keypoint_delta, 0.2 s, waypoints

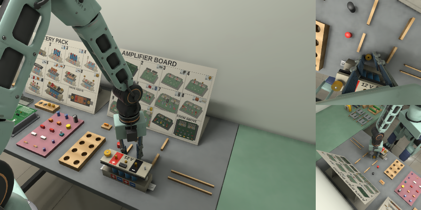R -79 649 564, 0 100 0, 97 0 23, 32. Base. Camera 675, 1 59 80, 100 -2 0

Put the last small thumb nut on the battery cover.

R500500500521500505479500495
